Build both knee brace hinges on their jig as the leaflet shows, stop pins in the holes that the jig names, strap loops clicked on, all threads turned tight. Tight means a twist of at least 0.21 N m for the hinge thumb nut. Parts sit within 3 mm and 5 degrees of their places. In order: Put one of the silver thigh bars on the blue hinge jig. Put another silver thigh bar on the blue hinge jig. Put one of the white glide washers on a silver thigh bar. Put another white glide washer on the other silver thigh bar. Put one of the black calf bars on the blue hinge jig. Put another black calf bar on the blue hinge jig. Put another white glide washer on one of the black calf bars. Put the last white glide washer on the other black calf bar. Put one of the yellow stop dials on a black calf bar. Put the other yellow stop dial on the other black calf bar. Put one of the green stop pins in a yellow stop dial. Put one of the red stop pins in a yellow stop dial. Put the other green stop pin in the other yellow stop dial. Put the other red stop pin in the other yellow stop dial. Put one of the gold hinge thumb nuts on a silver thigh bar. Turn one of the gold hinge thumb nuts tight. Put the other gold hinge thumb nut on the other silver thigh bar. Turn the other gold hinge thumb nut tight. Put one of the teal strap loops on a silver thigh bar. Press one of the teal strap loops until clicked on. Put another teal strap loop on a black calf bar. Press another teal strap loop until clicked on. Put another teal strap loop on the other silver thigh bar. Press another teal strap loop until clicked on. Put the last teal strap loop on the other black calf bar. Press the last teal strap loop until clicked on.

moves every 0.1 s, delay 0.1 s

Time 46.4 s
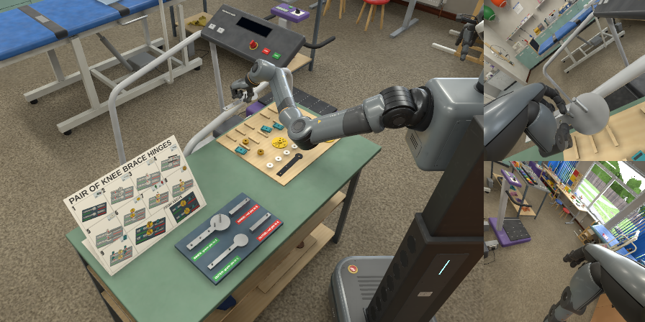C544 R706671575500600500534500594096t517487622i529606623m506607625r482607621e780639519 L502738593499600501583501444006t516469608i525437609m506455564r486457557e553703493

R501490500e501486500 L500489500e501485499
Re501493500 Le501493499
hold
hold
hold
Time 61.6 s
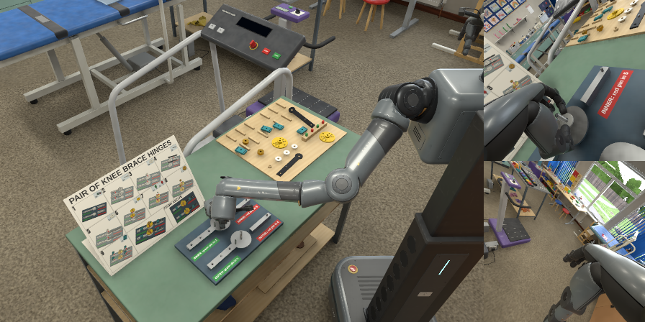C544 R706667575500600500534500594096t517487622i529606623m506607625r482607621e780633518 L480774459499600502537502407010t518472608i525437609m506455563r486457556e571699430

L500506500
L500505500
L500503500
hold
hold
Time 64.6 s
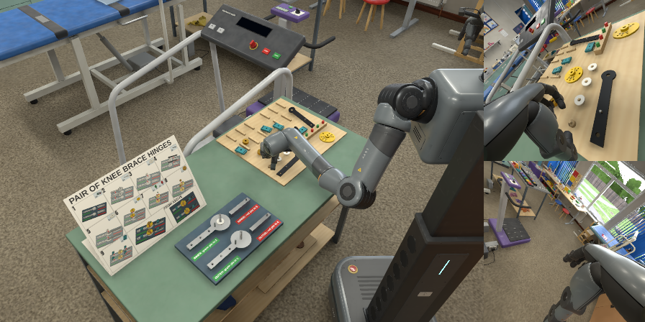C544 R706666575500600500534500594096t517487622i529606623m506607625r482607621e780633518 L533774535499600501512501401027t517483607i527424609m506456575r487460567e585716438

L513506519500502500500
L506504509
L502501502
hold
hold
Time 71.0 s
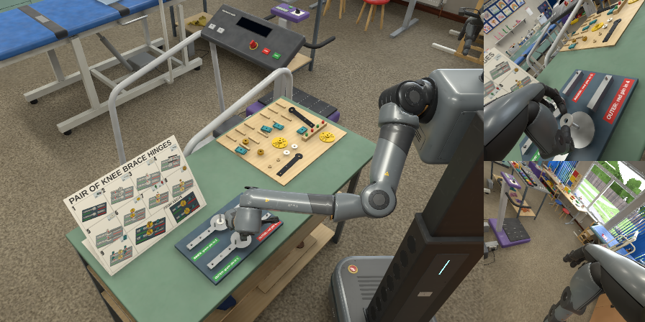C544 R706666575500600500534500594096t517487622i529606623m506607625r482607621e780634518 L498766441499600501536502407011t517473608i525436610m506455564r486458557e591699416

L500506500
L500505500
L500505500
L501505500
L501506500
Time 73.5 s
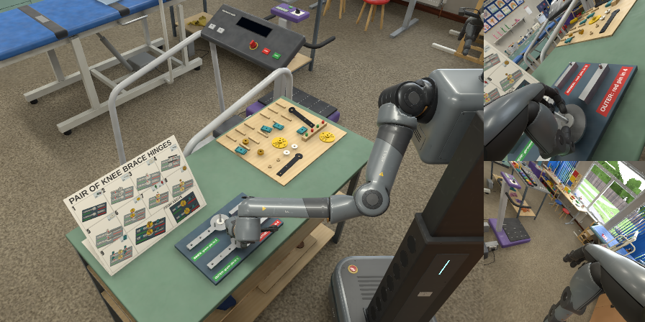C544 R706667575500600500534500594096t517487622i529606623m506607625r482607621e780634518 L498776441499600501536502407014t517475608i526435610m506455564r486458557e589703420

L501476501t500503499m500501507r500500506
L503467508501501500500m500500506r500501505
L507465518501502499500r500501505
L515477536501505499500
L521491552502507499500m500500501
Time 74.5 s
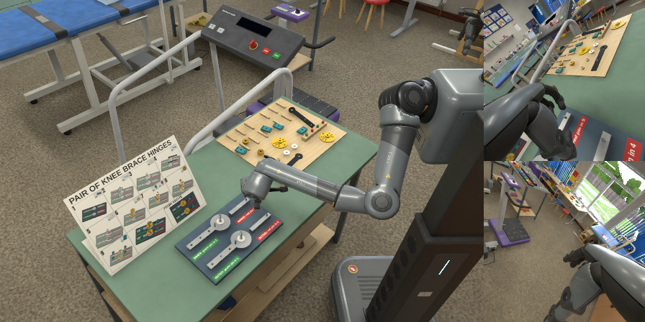C544 R706667575500600500534500594096t517487622i529606623m506607625r482607621e780634518 L513762476502600505519505402022t517481607i526427609m506457574r487460566e596704418

L524504560503512499500
L524504560503513499500
L523504559503512498500
L523503559504512498500
L524503559504513499500
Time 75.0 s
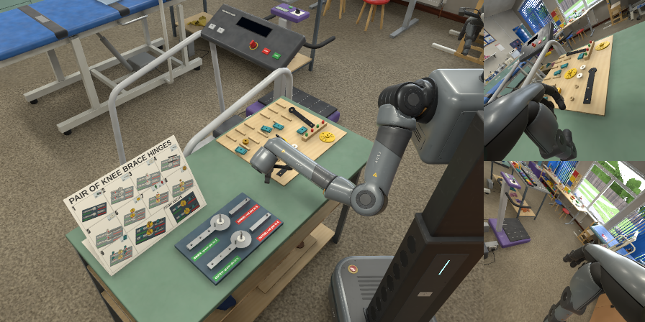C544 R706667575500600500534500594096t517487622i529606623m506607625r482607621e780634518 L527764509507599509496509400022t517481607i526427609m506457574r487460566e590710427

L524504559504513500500
L524504559504513500500
L524503559504513499500
L524503559504513499500
L524504559504513500500
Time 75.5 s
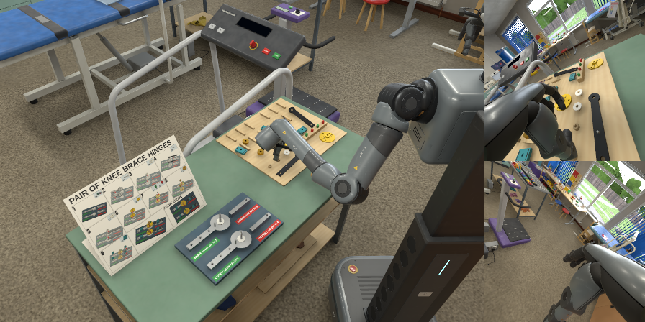C544 R706666575500600500534500594096t517487622i529606623m506607625r482607621e780634518 L541766542511598514472516405022t517481607i526427609m506457574r487460566e581716444

L524504559504512500500e490509546
L524503559505511500500
L524503559505511500500
L524503558504511500500
L524503559504511501500
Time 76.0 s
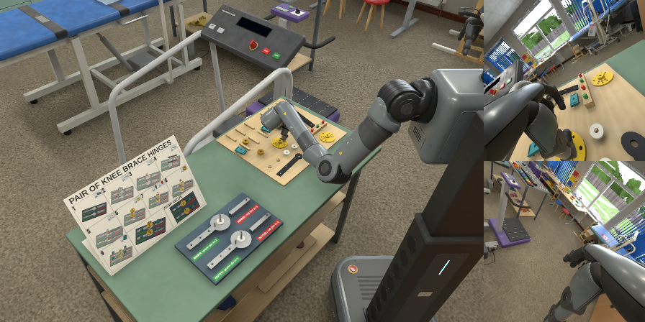C544 R706667575500600500534500594096t517487622i529606623m506607625r482607621e780634518 L555768575515597518451523416022t517481607i526427609m506457574r487460566e575720470

L524504559504510501500
L523504558503508501500
L522506553503507501500
L519508546503506500500
L513512532502504500500
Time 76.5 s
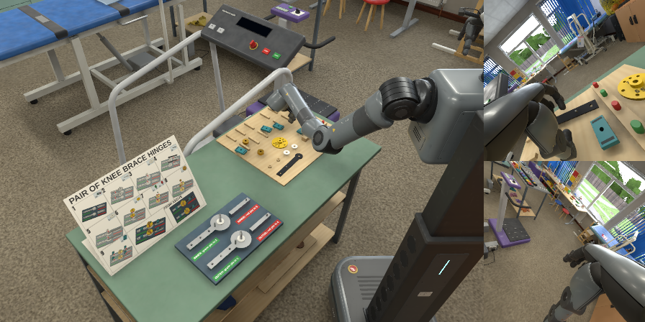C544 R706667575500600500534500594096t517487622i529606623m506607625r482607621e780634518 L568770607518596521436528428022t517481607i526427609m506457574r487460566e576715501

L507513518
L503509507
hold
hold
hold
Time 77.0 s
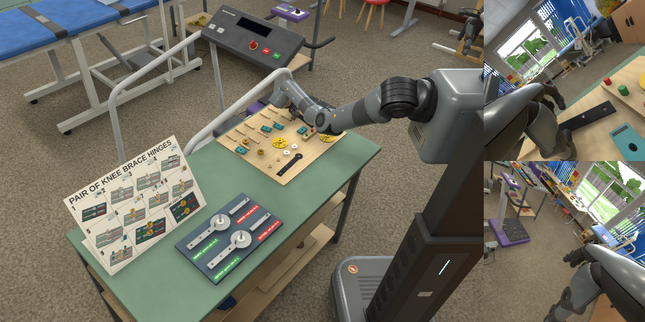C544 R706667575500600500534500594096t517487622i529606623m506607625r482607621e780634518 L572775617519596522434529431022t517481607i526427609m506457574r487460566e579709515

L501507500t500498500i500503500
L502514501t500499500i500501500
L503513502t500497500i500503499m500500499r500500499
L502508501t500497500i500503500m500500501r500500501
Lt500499500i500502500m500499500r500501500
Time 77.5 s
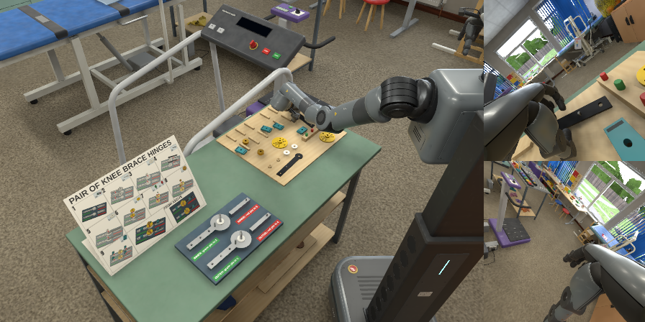C544 R706667575500600500534500594096t517487622i529606623m506607625r482607621e780634518 L573779617519596522434529431020t517479607i526429609m506457574r487460566e581708518

L500500500m500500501r500500501
Li500501500
Lt500497499i500503499m500500498r500500498
Lt500496500i500503500m500499500r500500499
Lt500496501i500504501m500500501r500500501
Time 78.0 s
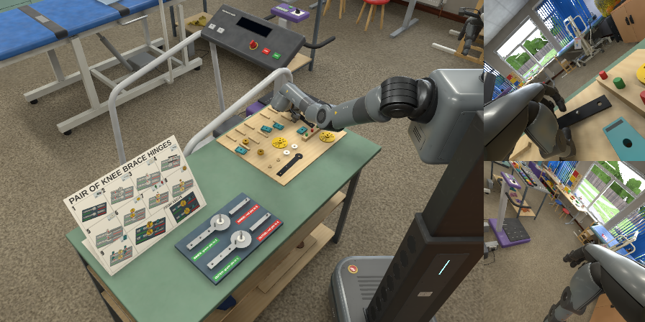C544 R706667575500600500534500594096t517487622i529606623m506607625r482607621e780634518 L573780617519596522434529431017t517477607i526432608m506456575r487460567e581708518

Lt500497501i500504501m500500501r500500501
Lt500497500i500505500
Li500505500
Lt500497500i500505500
Lt500497500i500505500
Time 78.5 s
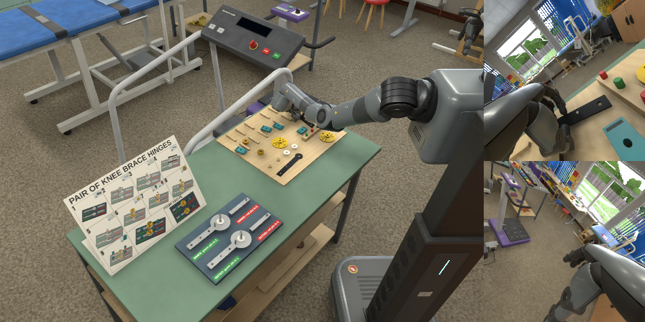C544 R706667575500600500534500594096t517487622i529606623m506607625r482607621e780634518 L573780617519596522434529431008t518472607i525439609m506456575r487460567e581708518

Lt500498499i500504498
Lt501489495i499510493m500500497r500500497
Lt503482490i499517488
L500501500t503479489i499518487m500500497r500500497
Lt503478489i498520487m500500497r500500497
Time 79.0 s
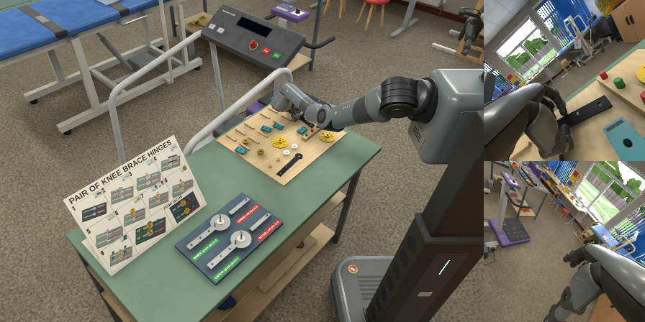C544 R706667575500600500534500594096t517487622i529606623m506607625r482607621e780634518 L573780617519596522434529431007t517472608i525440609m506456573r487460564e581708518

Lm500500497r500500497
Lm500500497r500500497
Lm500500497r500500497
hold
Lm500500497r500499498
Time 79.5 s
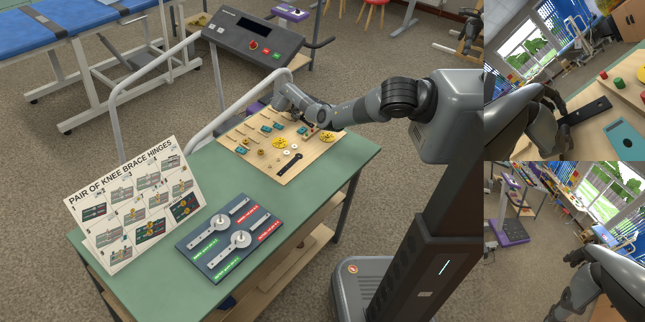C544 R706666575500600500534500594096t517487622i529606623m506607625r482607621e780634518 L573780617519596522434529431007t517471608i525440610m506456568r487460560e581708518

hold
L500500500m500500497r500499498
hold
hold
L500490500m500499499r500499499
L499478499
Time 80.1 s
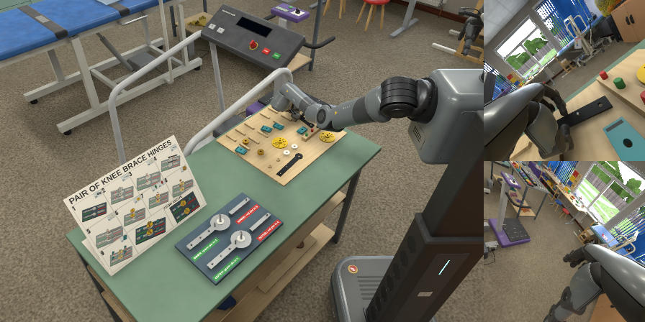C544 R706667575500600500534500594096t517487622i529606623m506607625r482607621e780634518 L573779617519596522434529431007t517471608i525440610m506456564r487458557e581708518

L495467492500498499500
L491461481500496499500
L483466467500492499500
L476475455499489498500
L472487448498486497500
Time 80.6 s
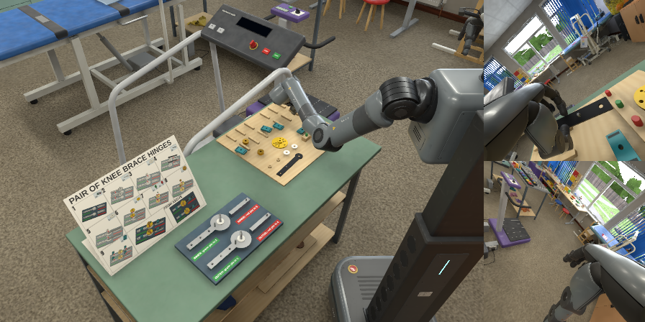C544 R706667575500600500534500594096t517487622i529606623m506607625r482607621e780634518 L567762606518596523441529425007t516471608i525440610m506455563r486458556e576715500

L471495446498484497500e503512444
L471500445498483497500e508510446
L470500445497482498500e510506448
L471500445497481498500
L471500446497480497500
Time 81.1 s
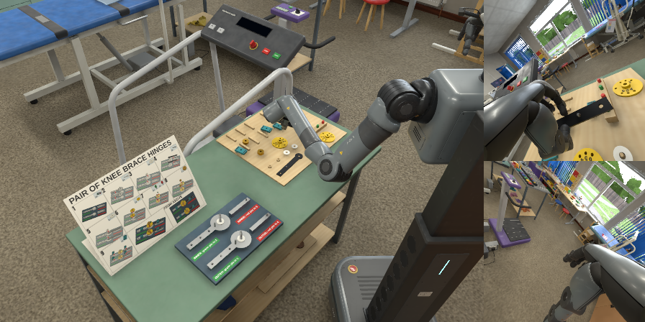C544 R706667575500600500534500594096t517487622i529606623m506607625r482607621e780634519 L550760577514596524469528409007t516471608i525440610m506455563r486458556e577721470

L471500446496480498500
L471500446495479498500
L472500446495479498500
L472500447495479499500t505478488e522497472
L471500447495479499500e522497477
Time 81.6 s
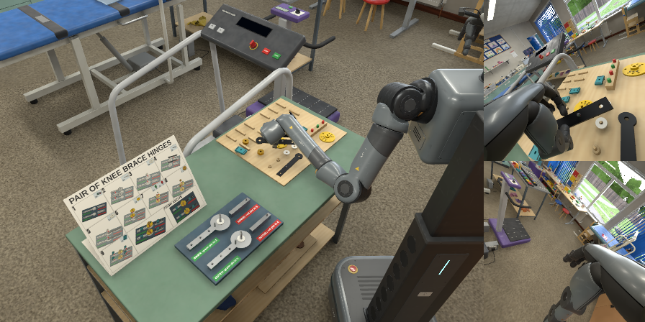C544 R706666575500600500534500594096t517487622i529606623m506607625r482607621e780634518 L534760547509597522509521403007t516471608i525440610m506455563r486458556e586720446

L471500447495479499500
L471500447494479499500
L472501447494479499500e507488476
L472500446494480499500e504486476
L471499447494481500500e504489482
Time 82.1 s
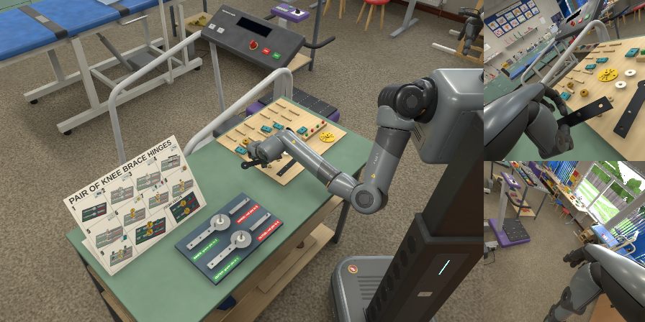C544 R706667575500600500534500594096t517487622i529606623m506607625r482607621e780633518 L517760517504599514547511412007t517472609i525440610m506455563r486458556e595716434

L471500447494482500500e503490485
L471500447494482500500e501491488
L471500447494483500500
L472501448494485500500
L475502453495488500500
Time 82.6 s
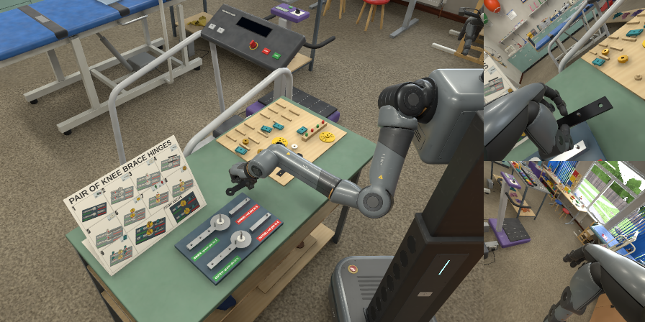C544 R706666575500600500534500594096t517487622i529606623m506607625r482607621e780634518 L501760487501600504574502433007t517472609i525440610m506455563r486458556e596711426

L478504459496490501500
L484507471497493501500
L491509482
L496506492499499500500
hold
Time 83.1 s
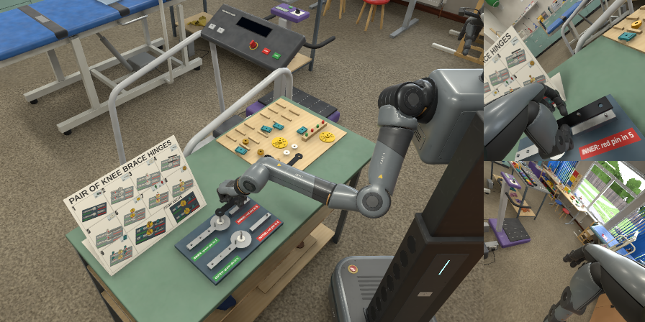C544 R706666575500600500534500594096t517487622i529606623m506607625r482607621e780634518 L492764470501600499582499443007t517472609i525440610m506455563r486458556e594709424

hold
hold
L500500500499500499500
L499501501498499498500
L499503501498499498500
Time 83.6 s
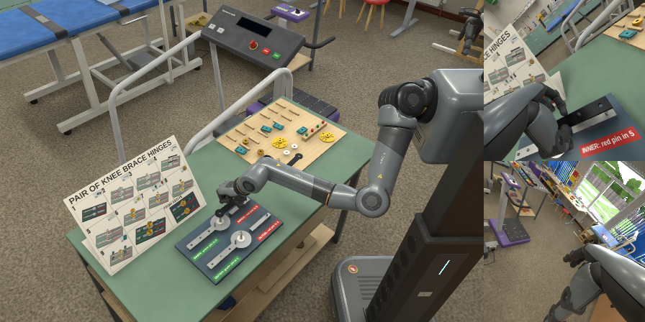C544 R706667575500600500534500594096t517487622i529606623m506607625r482607621e780634518 L491764470502600498582497443007t517472609i525440610m506455563r486458556e593709424

L500504501
L500505500
L500505500
L501506500
L500506500
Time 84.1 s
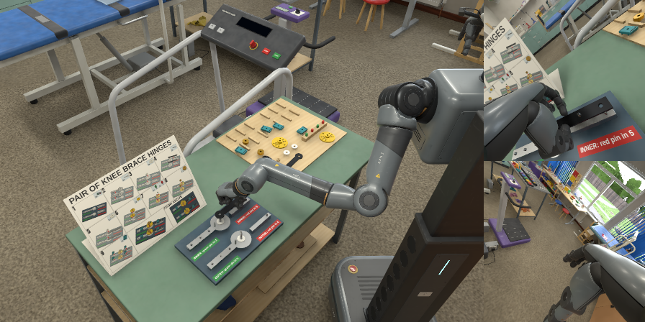C544 R706667575500600500534500594096t517487622i529606623m506607625r482607621e780634518 L491766470503600497583495444008t517472609i525440610m506455563r486458556e592709425

L500505500
L500505501
L500505500
L500505500
L500505500
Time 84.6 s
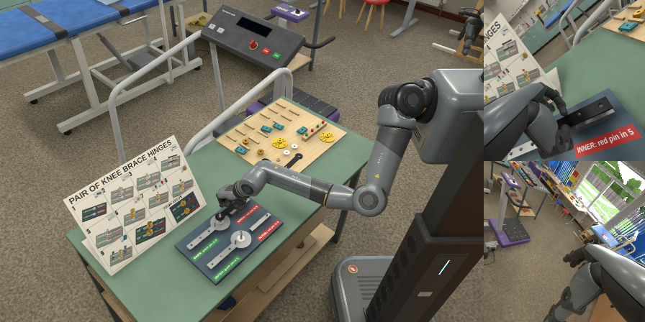C544 R706667575500600500534500594096t517487622i529606623m506607625r482607621e780634518 L491770470503600497583495444008t517472609i525440610m506455563r486458556e592710426

L500505500
L500504500
hold
hold
hold
L500500499501500499500
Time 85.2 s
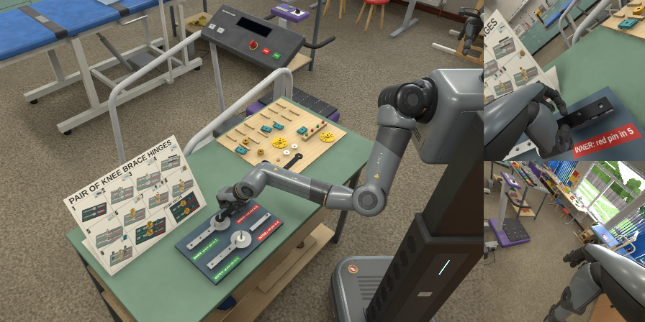C544 R706667575500600500534500594096t517487622i529606623m506607625r482607621e780634518 L491772471503600497583495444008t517472609i525440610m506455563r486458556e592711427

Lt505477487
L500502499501500500500
L500504500
L500505500
L501504500
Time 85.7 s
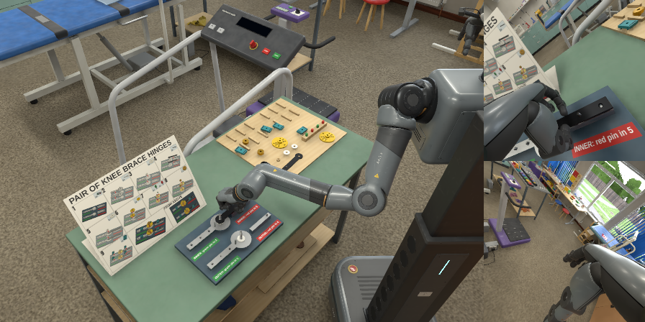C544 R706666575500600500534500594096t517487622i529606623m506607625r482607621e780634518 L491773470504600498583496444007t517471609i525440610m506455563r486458556e592711427

L501503500500501500500
L500503500
L500504500
hold
hold
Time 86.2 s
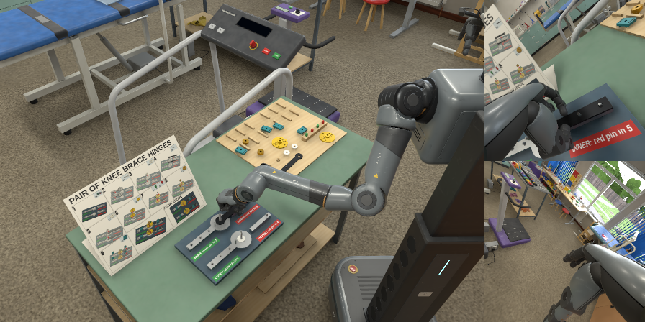C544 R706666575500600500534500594096t517487622i529606623m506607625r482607621e780634518 L491775470504600498582496443007t517471609i525440610m506455563r486458556e592711427

L500500500
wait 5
Lt503488494i499511494
L500499500t500499500i500501500
L500498500t500501500i500499500
Lt500502500i500498500
L500498500t500503500i500497500
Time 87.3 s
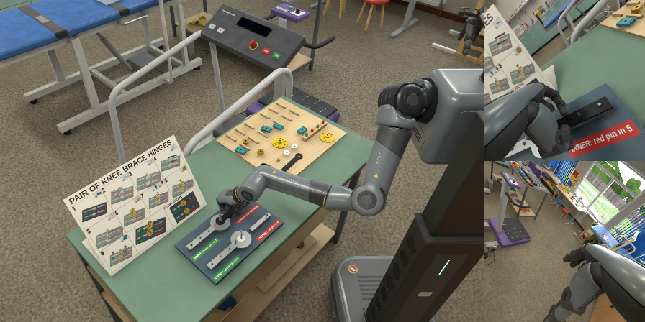C544 R706667575500600500534500594096t517487622i529606623m506607625r482607621e780634518 L491775470504600498582495443008t517472609i525440610m506455563r486458556e592711427

L500496500t500506500i501492500m500501505r500501504
L500488500t500509499i501488499m500500506r500501505
L503479503500502500500t500506499i501491499m500500506r500500506
L514480515500514499500m500500506r500501506
L525487528501526499500m500501505r500501505
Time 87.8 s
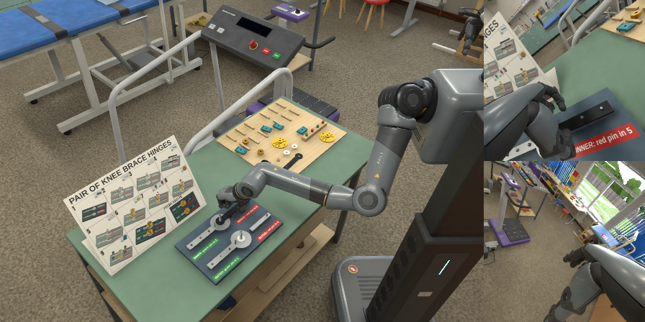C544 R706667575500600500534500594096t517487622i529606623m506607625r482607621e780634518 L492770471504600498582496442022t517480608i526428609m506455569r487458561e592710425

L529494532501533499500m500501504
L528500532500536499500
L526502530500536499500r500500501
L525503529501536499500
L524503527501537499500
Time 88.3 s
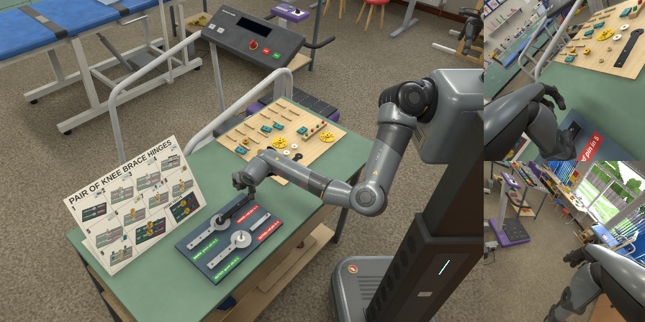C544 R706667575500600500534500594096t517487622i529606623m506607625r482607621e780634518 L506766487503600495535495407022t517481608i526427609m506457574r487459566e587703421

L523503526501537499500
L522503526501537498500
L522503525501537498500
L521502524501536499500
L521502524501536499500
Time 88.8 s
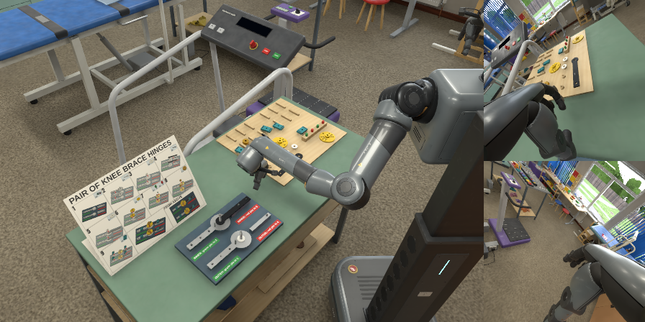C544 R706666575500600500534500594096t517487622i529606623m506607625r482607621e780634518 L519768501500600496466496406022t517481608i526427609m506457574r487459567e575700427

L522502524500536499500
L522502524500536499500
L521502525501536499500
L522502525501536499500
L522503525501535499500
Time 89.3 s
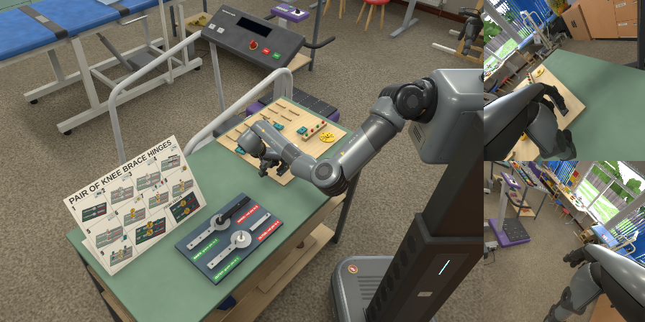C544 R706666575500600500534500594096t517487622i529606623m506607625r482607621e780634518 L531769514499600497413497450022t517481608i526427609m506457574r487459567e563699440

L523503526501535499500
L525503528501536499500
L526504530501536499500
L527506531501534500500
L527509530501531500500
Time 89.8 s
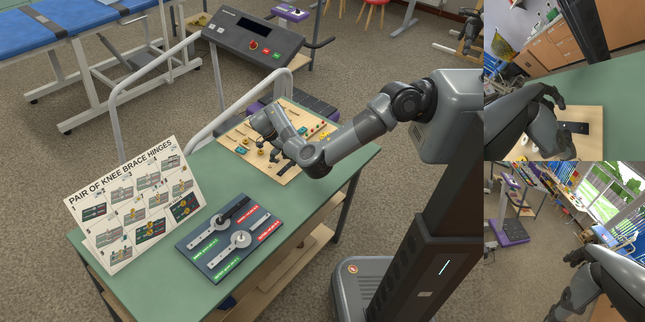C544 R706666575500600500534500594096t517487622i529606623m506607625r482607621e780634518 L545771529499600500402499517022t517481608i526427609m506457574r487459567e555700459

L521512523501522499500
L513514515500513499500
L507510506
L502503501
L500500499501500500500
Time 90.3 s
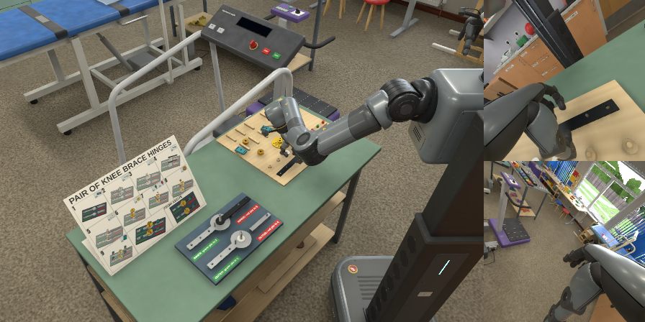C544 R706667575500600500534500594096t517487622i529606623m506607625r482607621e780634518 L555777540500600501414499551022t517481608i526427609m506457574r487459567e556704474

hold
hold
L500507501t501497500i500503500
L500514501t501498500i500502500
L500514500500500499500t501491498i499508497m500500498r500500498
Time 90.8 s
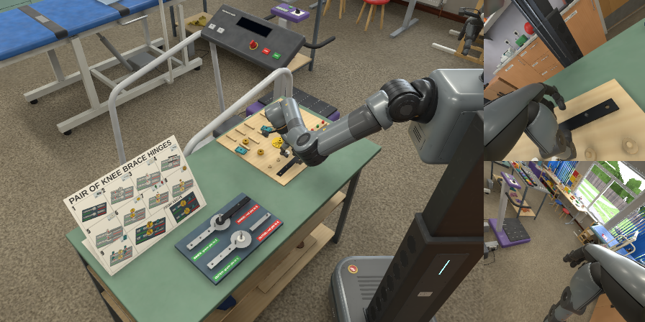C544 R706667575500600500534500594096t517487622i529606623m506607625r482607621e780634518 L555778540500600502414499551022t517480608i526428609m506457574r487459567e556704474

L500509500t500497500i500502500m500500501r500501500
L500504500t500494499i499506498m500500499r500500499
Lt499503501i500498502m500500501r500500501
Lt500499499i500503499
Lt500502501i500497502
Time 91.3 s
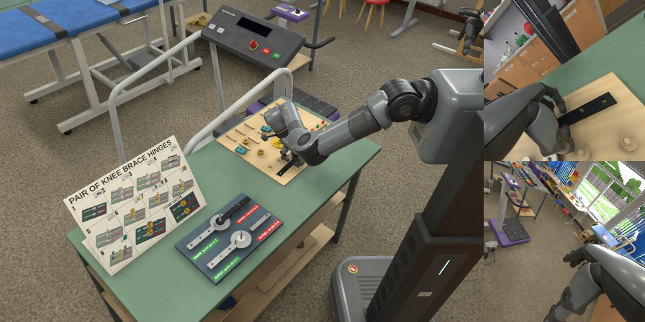C544 R706667575500600500534500594096t517487622i529606623m506607625r482607621e780634518 L555783540501600502414500551011t518473607i526434607m506457574r487460566e557705476

Lt500499501i500502501
Lt500496501i500504501
hold
L501500499t500496500i500505500
Lt500497500i500505500
L500500500t500499498i500503498
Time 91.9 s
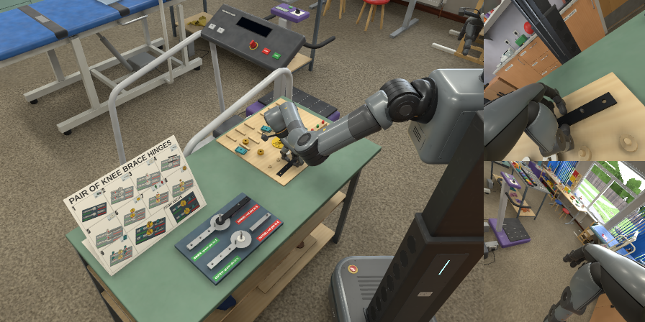C544 R706667575500600500534500594096t517487622i529606623m506607625r482607621e780634518 L555783540500600502414500551007t517471608i525438609m506457575r487460566e557705476

Lt501498498i500503498m500500499r500500499
Lt501496498i500504498m500500498r500500498
hold
Lt501495499i500505498m500500498r500500498
Lt501494498i500506497m500500498r500500498
Lt501493498i500507497m500500498
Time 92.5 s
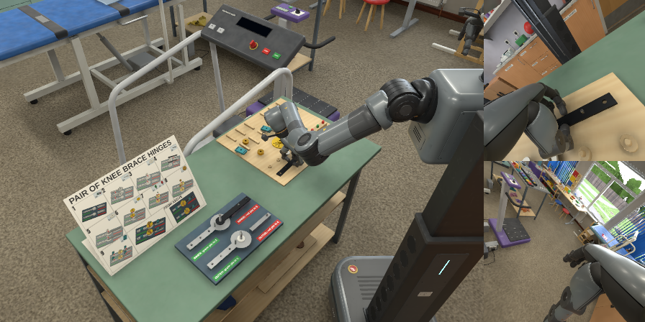C544 R706667575500600500534500594096t517487622i529606623m506607625r482607621e780634518 L555783540500600502414499551007t517471608i525439609m506456572r487460564e557705476

hold
Lt501492497i499508496m500500499r500499499
hold
Lt501491497i499509496m500500499r500499499
hold
Lt501489496i499510495m500500498r500500499
hold
Lt502488495i499511494r500500499
L500500500
Lt502487494i499512493m500499499r500500499
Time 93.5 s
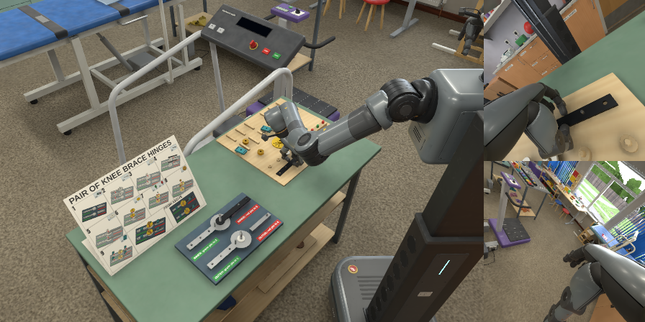C544 R706667575500600500534500594096t517487622i529606623m506607625r482607621e780634518 L555783540500600502414499551007t517471608i525439609m506456568r487459561e557705476

hold
L500499500t502486494i499513492r500500499
hold
Lt503484493i499514491m500500499r500500499
hold
Lt503483492i499515490m500500499
